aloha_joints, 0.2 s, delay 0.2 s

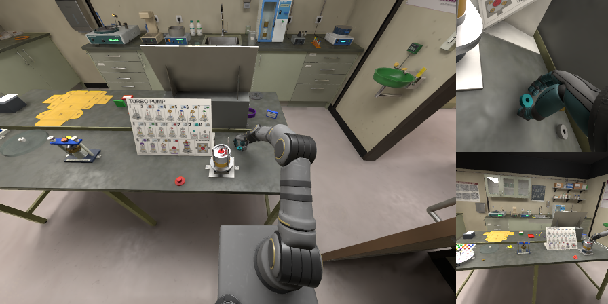R joints 7 53 13 79 34 23 -69, 621 91 12, 1 1 -100, 79 62 1, 39, tips 13 14 104, 17 65 105, 4 65 105. Torso joints 570. Base. Head 0 50. Camera 17 159 688, 64 0 -77, 0 -100 0
[0.131, 0.923, 0.233, 1.371, 0.593, 0.406, -1.199, 0.49, 0.013, 0.014, 0.104, 0.017, 0.065, 0.105, 0.004, 0.065, 0.105, 0.570, 0.000, 0.000, 0.000, 0.001, 0.872]

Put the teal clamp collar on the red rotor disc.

[0.132, 0.927, 0.236, 1.371, 0.594, 0.403, -1.202, 0.34, 0.013, 0.019, 0.104, 0.017, 0.055, 0.105, 0.004, 0.060, 0.105, 0.570, 0.000, 0.000, 0.000, 0.002, 0.872]
